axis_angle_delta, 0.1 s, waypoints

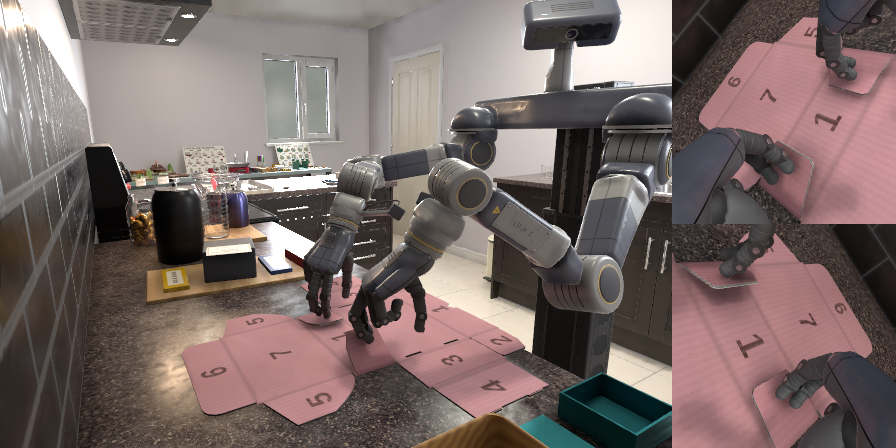R 617 -27 30, -7 -11 -99, 88 45 -12, 62, tips 15 8 124, 24 85 126, 6 86 125, -10 40 66, -22 39 60. L 615 160 53, -14 2 -99, -87 47 14, 62, tips 15 -8 124, 27 -85 126, 6 -86 125, -10 -40 66, -21 -39 60. Base. Camera 974 643 350, -47 -86 -22, -88 48 -2

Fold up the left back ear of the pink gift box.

right position: -1.4 -0.4 0.0; rotation: -0.23 0.97 -0.11 1.5; gripper: 6.6; thumb: 0.0 0.0 0.0; index: 0.4 0.9 0.0; middle: 0.0 0.0 0.0; ring: 0.0 -0.1 0.0; little: 0.0 -0.1 0.0
left position: 0.0 -1.1 -1.5; rotation: 0.89 -0.45 -0.13 4.8; gripper: 6.4; thumb: 0.0 0.0 0.0; index: -0.3 -0.1 0.0; middle: 0.0 0.0 0.0; ring: 0.0 0.0 0.0; little: 0.1 0.0 -0.1
base: 0.0 0.0 0.0
